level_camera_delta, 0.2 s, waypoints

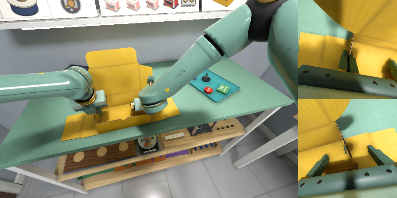R -13 419 366, -12 81 57, 98 0 21, 110. L -219 397 319, -8 95 30, 97 0 25, 3. Base. Head -11 46. Camera 437, 0 71 70, 100 0 0

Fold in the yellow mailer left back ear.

R500512502502501500500 L502521501496503499498 B500500500
